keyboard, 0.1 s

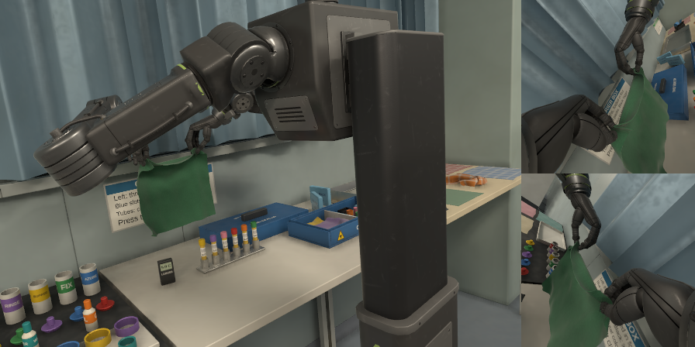R -204 127 1140, -29 96 4, -95 -29 9, 0, tips 14 39 101, 18 50 105, 3 52 105, -11 46 102, -23 47 92. L -332 130 1028, 1 96 29, -4 29 -96, 0, tips 13 -36 103, 18 -48 105, 3 -48 106, -10 -42 102, -23 -44 92. Base. Camera 473, -2 19 98, 99 10 0

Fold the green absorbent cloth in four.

R> r5 s1 L> r5
